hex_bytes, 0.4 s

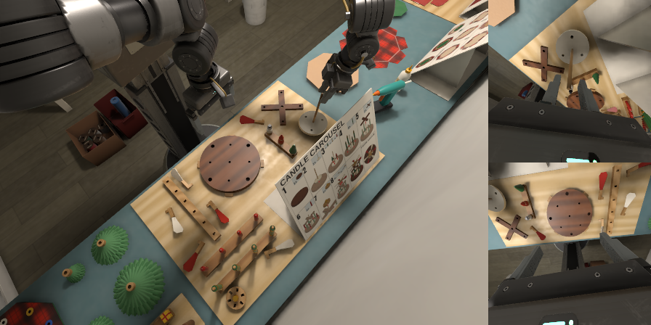R -114 535 387, 0 100 0, -63 0 -78, 110. L 213 669 543, -26 97 1, -2 0 -100, 34. Base. Camera 877, -7 91 41, 100 7 0

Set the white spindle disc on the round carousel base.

8008008008008008000007F67FE8E7800800800B17800800800
